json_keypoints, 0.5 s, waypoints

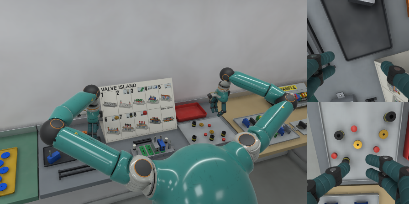R 434 -335 156, 0 0 -100, 100 1 0, 22, tips 0 -20 145, 12 19 146, -12 19 147. L 492 321 117, -1 -1 -100, 94 -35 0, 67, tips 0 42 146, 12 -41 147, -12 -42 147. Base. Camera -485 438 982, 76 -32 -57, -35 -94 7
{"right": {"points": [434.2, -335.2, 276.3, 413.4, -335.2, 156.3, 455.3, -334.6, 156.3], "thumb": [0.0, -20.0, 145.0], "index": [11.5, 19.0, 146.4], "middle": [-11.5, 19.0, 146.7]}, "left": {"points": [492.4, 321.6, 237.0, 532.3, 305.8, 116.8, 450.8, 336.0, 117.2], "thumb": [0.0, 42.5, 145.7], "index": [11.5, -41.5, 146.9], "middle": [-11.5, -41.6, 147.0]}, "base": [0.0, 0.0, 0.000]}

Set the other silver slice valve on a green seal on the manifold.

{"right": {"points": [434.4, -335.2, 276.2, 413.2, -335.3, 156.2, 455.7, -334.7, 156.2], "thumb": [0.0, -20.7, 145.2], "index": [11.5, 19.5, 146.6], "middle": [-11.5, 18.7, 146.8]}, "left": {"points": [529.5, 423.0, 222.8, 568.5, 402.7, 102.9, 490.9, 443.4, 102.7], "thumb": [0.0, 43.4, 145.6], "index": [11.5, -41.8, 146.9], "middle": [-11.5, -41.9, 147.0]}, "base": [-0.2, -0.2, 0.000]}
